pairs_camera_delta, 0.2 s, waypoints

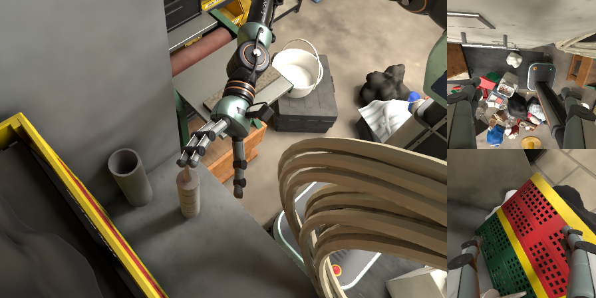R -13 46 565, -26 90 -34, -56 -43 -71, 126, tips 0 -75 146, 12 74 147, -12 74 147. L 535 302 402, -5 46 89, -67 -67 31, 126, tips 0 75 145, 12 -74 147, -12 -74 147. Camera 1675, 6 -46 -89

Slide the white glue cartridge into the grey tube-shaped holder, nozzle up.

R: position x=-7 y=-4 z=+14 rotation rx=-8.4 ry=+13.3 rz=+3.7 thumb thumb_x=+0 thumb_y=+0 thumb_z=+0 index index_x=+0 index_y=+0 index_z=+0 middle middle_x=+0 middle_y=+0 middle_z=+0 | L: position x=+0 y=+0 z=+0 rotation rx=+0.0 ry=-0.1 rz=+0.2
